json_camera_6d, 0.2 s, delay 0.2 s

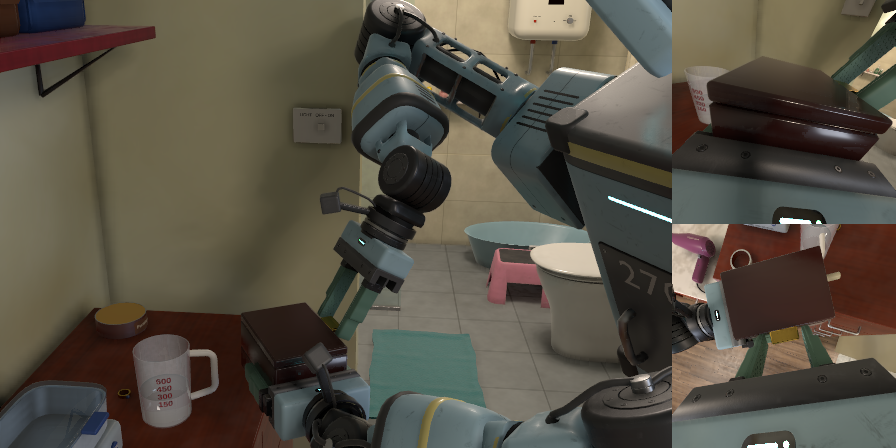R 1 124 876, -48 87 11, -40 -33 86, 48. L -59 186 875, -41 -27 87, 91 -10 40, 94. Camera 1354, 1 -94 -34
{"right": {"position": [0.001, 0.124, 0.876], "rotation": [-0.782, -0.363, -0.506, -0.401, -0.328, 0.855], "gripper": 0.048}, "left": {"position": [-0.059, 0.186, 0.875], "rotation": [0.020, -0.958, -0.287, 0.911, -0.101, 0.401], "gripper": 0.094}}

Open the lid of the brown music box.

{"right": {"position": [0.003, 0.123, 0.876], "rotation": [-0.768, -0.386, -0.511, -0.403, -0.328, 0.854], "gripper": 0.048}, "left": {"position": [-0.060, 0.184, 0.873], "rotation": [0.024, -0.956, -0.293, 0.910, -0.100, 0.403], "gripper": 0.084}}
